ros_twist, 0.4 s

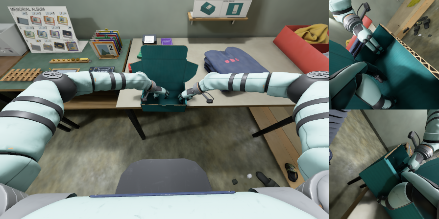R 514 -134 819, 17 0 -98, 2 100 0, 6, tips 12 35 103, 17 55 104, 4 53 104. L 540 8 815, 14 1 -99, -18 98 -1, 41, tips 11 -13 104, 17 -65 105, 3 -69 105. Base. Head -1 52. Camera 125 -3 1360, 52 -1 -85, -2 -100 0

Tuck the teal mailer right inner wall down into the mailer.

right_twist: {linear: {x: 0.002, y: 0.002, z: -0.002}, angular: {x: 0.00, y: 0.00, z: 0.00}}
right_gripper: {position: 0.000}
right_thumb: {thumb_x: 0.003, thumb_y: 0.019, thumb_z: -0.008}
right_index: {index_x: 0.000, index_y: -0.011, index_z: -0.002}
right_middle: {middle_x: 0.000, middle_y: -0.003, middle_z: -0.001}
left_twist: {linear: {x: 0.008, y: 0.004, z: 0.041}, angular: {x: 0.00, y: 0.00, z: 0.00}}
left_gripper: {position: 0.046}
left_thumb: {thumb_x: 0.000, thumb_y: 0.000, thumb_z: 0.000}
left_index: {index_x: 0.000, index_y: 0.000, index_z: 0.000}
left_middle: {middle_x: 0.000, middle_y: 0.000, middle_z: 0.000}
cmd_vel: {linear: {x: 0.000, y: 0.000}, angular: {z: 0.000}}
head: {pan: 0.00, tilt: 0.00}
